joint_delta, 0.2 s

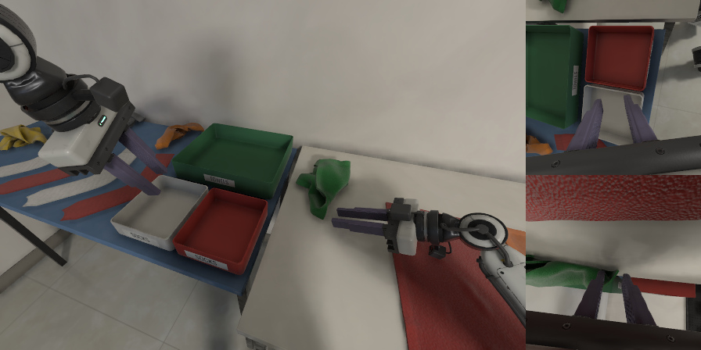R joints 5 41 -3 105 -92 60 -51, 508 -202 851, 49 74 -46, -83 55 0, 31. L joints 123 58 -105 115 102 -76 -38, 465 212 1022, 30 -18 -94, -95 4 -31, 38. Torso joints 315. Base. Head 0 40. Camera 155 0 1294, 77 0 -64, 0 -100 0

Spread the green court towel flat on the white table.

R482478486526448453542498 B500500500
